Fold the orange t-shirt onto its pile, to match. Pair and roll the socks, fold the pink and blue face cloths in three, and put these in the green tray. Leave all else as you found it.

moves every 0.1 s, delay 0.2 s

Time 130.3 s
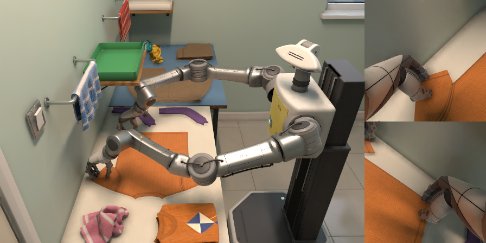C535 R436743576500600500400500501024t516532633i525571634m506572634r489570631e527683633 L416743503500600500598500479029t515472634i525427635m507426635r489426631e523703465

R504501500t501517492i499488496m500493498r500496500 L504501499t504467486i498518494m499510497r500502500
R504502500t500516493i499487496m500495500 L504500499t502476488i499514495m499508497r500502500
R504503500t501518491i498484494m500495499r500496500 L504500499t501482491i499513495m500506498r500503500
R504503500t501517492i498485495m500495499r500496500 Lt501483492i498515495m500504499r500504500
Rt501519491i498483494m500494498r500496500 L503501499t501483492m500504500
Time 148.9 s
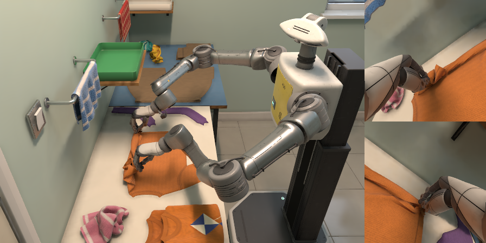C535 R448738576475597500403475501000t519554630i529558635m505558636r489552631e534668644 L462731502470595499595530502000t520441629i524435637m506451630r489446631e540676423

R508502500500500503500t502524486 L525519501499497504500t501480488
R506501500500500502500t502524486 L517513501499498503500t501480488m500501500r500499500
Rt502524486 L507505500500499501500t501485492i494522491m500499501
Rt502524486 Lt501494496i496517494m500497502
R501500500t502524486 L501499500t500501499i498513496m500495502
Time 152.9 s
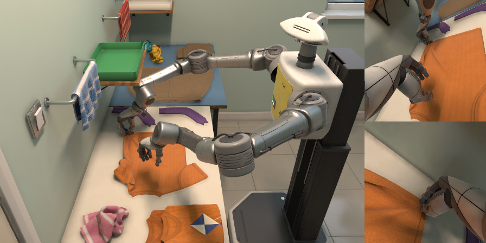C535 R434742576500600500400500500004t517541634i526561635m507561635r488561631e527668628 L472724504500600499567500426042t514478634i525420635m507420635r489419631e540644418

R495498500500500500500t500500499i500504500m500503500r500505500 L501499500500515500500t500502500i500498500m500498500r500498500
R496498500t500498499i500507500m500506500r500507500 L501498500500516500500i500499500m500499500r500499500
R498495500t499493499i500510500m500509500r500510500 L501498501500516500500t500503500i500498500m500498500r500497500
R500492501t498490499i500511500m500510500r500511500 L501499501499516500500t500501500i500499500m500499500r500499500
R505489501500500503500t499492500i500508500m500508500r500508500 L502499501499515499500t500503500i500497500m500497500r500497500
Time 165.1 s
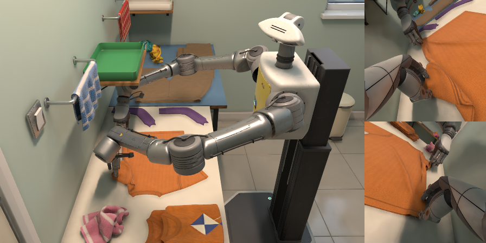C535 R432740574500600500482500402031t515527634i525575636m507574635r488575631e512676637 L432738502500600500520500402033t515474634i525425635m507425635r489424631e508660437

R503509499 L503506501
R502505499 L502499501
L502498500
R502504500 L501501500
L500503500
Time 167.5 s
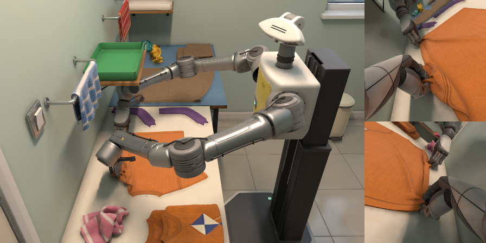C535 R432744572500600500482500402003t518545630i524563633m506565633r489566631e512679635 L433743503499600500520500402004t518455630i524436633m507434634r489434631e508663438

R501502498t499506499m500499500r500498500 Lt500494499i499504499r500502500
R500503498t500506498i499497499m500498500r500498500 Lt500493498i499504499m500503499r500502500
R500503498t500507498i499496499m500498500r500498500 Lt500493498i500505499m500504499r500502500
Rt500507498m500498500 L501502499t500493497r500502500
Rt500507498 Lt500492497i500506498r500502500
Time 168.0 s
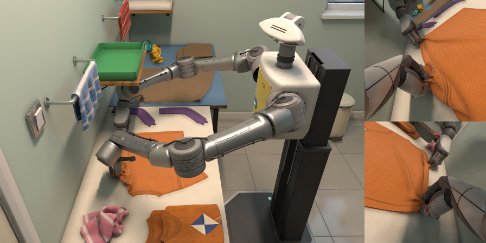C535 R432743571500600500482500402001t518545631i524561633m506563633r489563631e511679634 L433743503499600500520500402003t518455631i524437634m507435634r489437631e508664438

Rt500508497i500495499m500498500r500499500 Lt500492497i499506498m499504499
R501502499t500508497 Lt500492497
Rt500508497r500499500 Lt500492497r500501500
Rt500509497m500498499r500499500 Lt500492497
R502503500t500509497m500497499r500499500 Lt500491497
Rt500509497r500499500 Lt500491497
Rt500509497 Lt500491497
Rt500510496i499494498r500499500 Lt500491497m500504499
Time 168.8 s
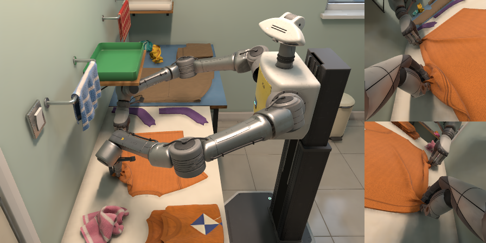C535 R432743571500600500482500402000t518545632i524561634m507562634r489560631e511678633 L433743503499600500520500402002t518455632i524438634m506437635r489440631e508664438

R502501500500500501500t500510496 L501498500t500491497
R503496501499500503500t500510496 L501491500500499499500t500491497
R504493502498500504500t500510497 L502485500500500500500t500491497i499507498m500505498r500501500
R506490502498499505500t500510497 L503482500499501501500t500491497
R507489501497499506500t500510497 L504482499499501502500t500491497
R507489502497499506500t500510496i499493498m500496499r500499500 L504483500499501502500t500490496i499507498r500501500
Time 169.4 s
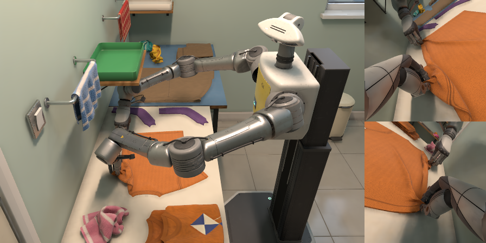C535 R432742571496600498482498402000t518545632i524561634m507562634r489559631e513679637 L433739503500600500520500402002t518455632i524438634m506437635r489441631e508662437

R508491502497499505500t500510496 L505484499500501503500t500490496m500505498
R510491502498499505500t500510496 L509483499500502504500t500490496
R512492502498499506500t500510496i499492497r500499500 L512482499499502504500t500490496i499508497
R512491501498499507500t500511496 L513481499499502505500t500490496e505485490
R513492502499499506500t500511496m499496498 L515483499499503505500t500490496
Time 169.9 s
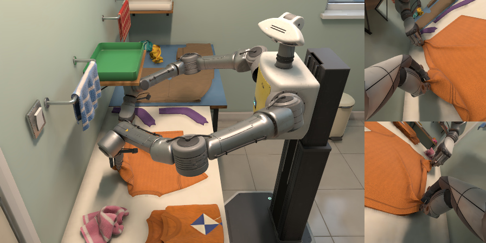C535 R436737572485599494485492402000t518545632i524561635m507562635r489558631e518679645 L436731502494600499518500402002t518455632i524438635m506437635r489442631e510656432

R515494501499499505500t500511496 L518487499499503505500t500490496
R516495501499499506500t500511496 L521490499499502505500t500490496
R516496501499498506500t500511496 L523491499500502506500t500490496
R517497501500498506500t500511496 L524494499500503506500t500490496
R517499501501498505500t500511496e509499511 L525500499499503506500t500490496
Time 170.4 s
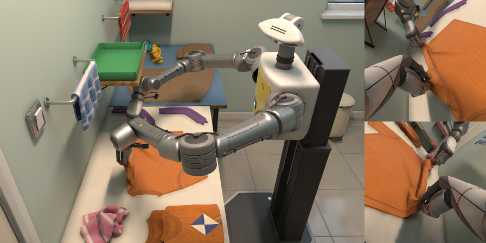C535 R443734572474596492488488401000t518545632i525561635m506562635r489557631e524679655 L444724502485599497514499401002t518455632i524438635m506437635r489442631e515648424

R517502501501498504500t500511496 L527505500499502505500t500490496e510496488
R516501501501498504500t500511496 L527506500500502505500t500490496e510497489
R517503501502498504500t500511496 L527508500500503505500t500490496
R516505501503499503500t500511496 L526511500500503505500t500490496
R514504500504499502500t500511496 L525513500500502505500t500490496m500505498
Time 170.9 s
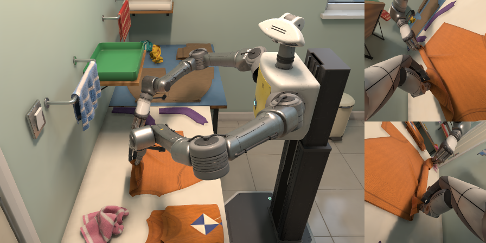C535 R451734573466594493492489401000t518546633i525562635m506562635r489557631e530679661 L457725501474596497509500400002t518455632i524438635m506437635r489442631e522644415

R514505500504499502500t500511496 L524515500500502505500t500490496
R514506500504499502500t500511496 L522516500500503504500t500490496
R512507500503499501500t500511496 L520517500500502503500t500490496
R511508500503498500500t500511496 L519518500500501503500t500490496
R511508499504498500500t500511495m500495498 L518519500500501502500t500490496
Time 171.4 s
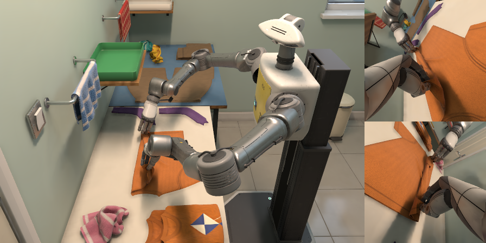C535 R458737573462593498494496400000t518546633i525562635m506562635r489557631e534681664 L468732501466594498505500400002t518455632i524438635m506437635r489442631e529651408

R509506499t500511495 L513515500500501502500t500490496
Rt500511496 L507507500500501501500t500490496
Rt500511496 Lt500490496
Rt501511496 Lt500490496
Rt501511496 Lt500490496
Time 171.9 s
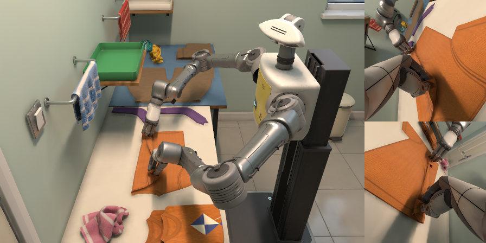C535 R461740573462593501496500400000t518545632i525561635m506561635r489557631e535683664 L474739501463593499503500400002t518455632i524438635m506437635r489442631e533661405

Rt501511496 Lt500490496
Rt501511496 Lt500490496
Rt501511496 Lt500490496
Rt501511496 Lt500490496
Rt501511495 Lt500490496
Rt501511495 Lt500490496
Rt501511495 Lt500490496
Rt501511496 Lt500490496
Rt501511496 Lt500490496
Rt501511496 Lt500490496
Rt501511496 Lt500490496
Rt501511496 Lt500490496
Rt501511496 Lt500490496
Rt501511496 Lt500490496
Rt501511496 Lt500490496
Rt501511496 L501499501t500492497i500506498m500504498r500499500
Rt501511496 L501498501t499499500i500502499m500501499r500497500
Rt501511496 L501496500t498509502i500495501m500496500r500491500
Rt501511496 L502494500i500496501m500498500r500494500
Rt501511496 L502492500500499497500t498511502i500494501m500495501r500494500
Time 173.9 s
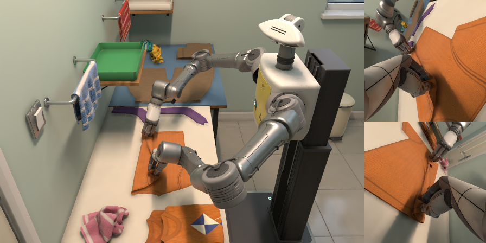C535 R461740573462593501496500400000t518545633i525561635m506561635r489557631e534683664 L474739501463593499503500400002t518456632i525438635m507437635r489441631e532661405

Rt501511496 L502490499500499494500t499504501i500499500m500499500r500499500
Rt501511496 L503489498500498492500t499504500i500497500m500496500r500496500
Rt501511496 L503488498500498491500t499505500i500495500m500494500r500493500
Rt501511496 L503483496501497488500t499507500i500493500m500492500r500492500
Rt501511496 L504477493501496485500e494462508
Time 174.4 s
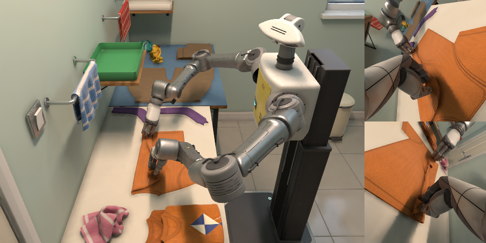C535 R461740573462593501496500400000t518545633i525561635m506561635r489557631e535683664 L475735501470595498505500400018t516467634i525433636m507433635r489433631e531654406

Rt501511495 L505473491501495484500e496465508
Rt501511495 L505472490501495484500
Rt501511496 L504479493501497488500
Rt501511496 L503489498501499494500
R501499500t501511496
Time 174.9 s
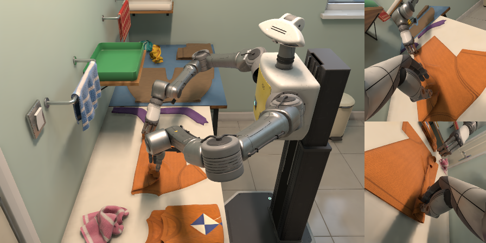C535 R461740573462593501496500400000t518545632i525561635m506561635r489557631e535683664 L478724497494600499512500401032t515473634i525426636m507425635r489425631e530638408

Rt501511496
Rt501511496
Rt501511496
Rt501511496
Rt501511496 L502499500
Rt501511496
Rt501511496
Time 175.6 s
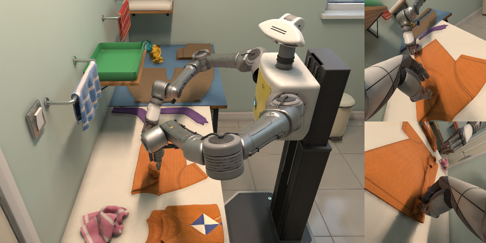C535 R461740573462593501496500400000t518545633i525561635m506561635r489557631e535683664 L478721496500600500513500401032t515473634i525426636m507425635r489425631e531637408

Rt501511496
Rt501511496
Rt501511496
Rt501511496
Rt501511495
Rt501511495
Rt501511496
Rt501511496 Li500499500
Rt501511496 Lt500503500i500495501m500503498
Rt501511496 Lt498514502i498483503m499517487r499510495
Rt501511496 Lt496526501i496475501m499526469r499525477
Rt501511496 Lt495530499i495470498m500524458r500531455
Rt501511496 Lt497523497i494479496m501509463r502519450
Rt501511496 Lm501502481r501506469
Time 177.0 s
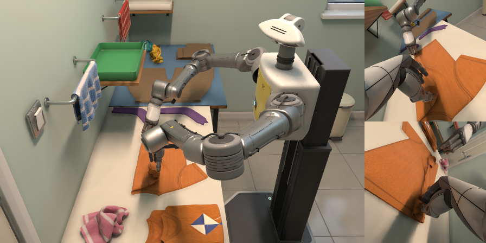C535 R461740573462593501496500400000t518545633i525561635m506561635r489557631e535683664 L479721496500600500513500401045t512487636i523409638m506442620r488438624e531637408

Rt501511496 Li497497499m501501492r501500485
Rt501511496 Lm500501495r500500494
Rt501511496 Lt500499500i499500500m500500496
Rt501511496 L499502502t501496501i500504501
Rt501511496 L496505503500501500500t500494501i500507502m500500499
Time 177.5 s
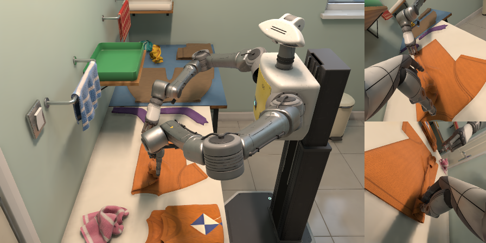C535 R461740573462593501496500400000t518545633i525561635m506561635r489557631e535683664 L479721496500600500513500401072t509509633i516389635m507454583r489457573e531637408

Rt501511495 L495507503500502500500t500499500i500501500
Rt501511495 L495507503500502500500t501497500i500503500
Rt501511496 L495507503t501495500i500505500
Rt501511496 L495506503500502500500t501491500i500509500
Rt501511496 L495506503t502490500i500510500
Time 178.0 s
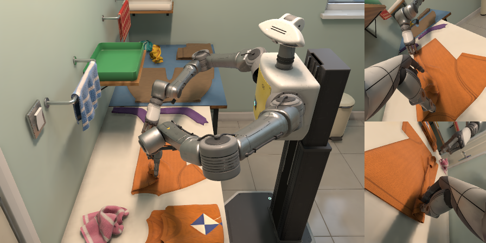C535 R461740573462593501496500400000t518545632i525561635m506561635r489557631e535683664 L476724497500600500511500401065t509505634i516394636m507453580r489457571e528640410

Rt501511496 L495506503500502500500t502490500i500510500
Rt501511496 L495507503t502490500i500510500
Rt501511496 L495507503500502500500t500498500i500502500
Rt501511496 L496506503t500492500i500507500m500500498r500499498e492504508
Rt501511496 L496506503500502501500t500500499i500501500m500499500r500499500
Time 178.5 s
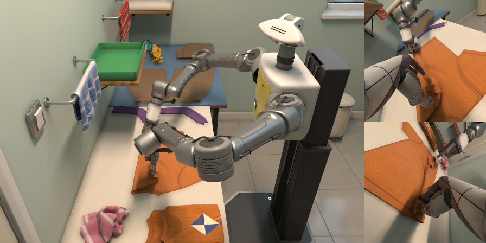C535 R461740573462593501496500400000t518545632i525561635m506561635r489557631e535683664 L473728499501600500508500400043t512490634i516409636m507453580r489457571e525643413

Rt501511496 L496506503t501497500i500504500m500500501r500500501
Rt501511496 L496506503500502500500t501496500i500505500
Rt501511496 L496506503500502500500t501492500i500509499
Rt501511496 L496507503t501491500i500506499
Rt501511496 L497508502t501492500i500506500
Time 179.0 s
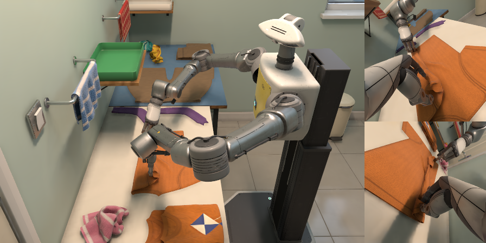C535 R461740573462593501496500400000t518545633i525561635m506561635r489557631e535683664 L470732501500600500505500400035t513486634i516415636m507453580r489457571e522646416

Rt501511496 L499509501t499500500i500504500m500500499r500500499
Rt501511495 L501510501t500496499i501510499m500500497r500500497
Rt501511495 L501510500t500501500i500501500m500499500r501500500
Rt501511496 L501510500t500497500i499500500r500500501
Rt501511496 L501510500t500498500i500501500r500500501
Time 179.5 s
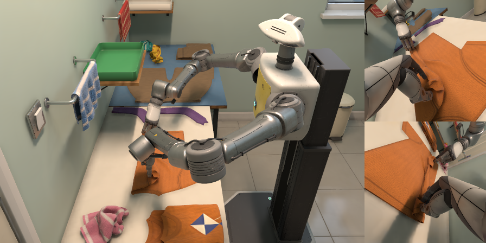C535 R461740573462593501496500400000t518545633i525561635m506561635r489557631e535683664 L469737502501600500504500400022t514477634i517425635m507453579r489457570e520649417

Rt501511496 L501506500t501492499i501509498m500500498r499500498
Rt501511496 L501501500500501500500t500499500i499500500m500500501r500500501
Rt501511496 Lt500497500i500501500m500500501r500500501
Rt501511496 Lt500502501i499495501
Rt501511496
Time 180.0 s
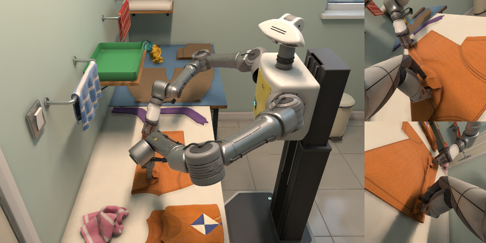C535 R461740573462593501496500400000t518545632i525561635m506561635r489557631e535683664 L469741501500600500503500400014t515471633i517430634m507453579r489457570e520652418

Rt501511496
Rt501511496
Rt501511496 Lt500498500i500502500
Rt501511496 L500498501t500495499i500503499m500500499r500500499
Rt501511496 L500497501t500499500i500499500m500501500r500499500
Rt501511496 L500497501t501497500i500502500r500500501
Rt501511495 L501498501t500499500i500501500r500500501
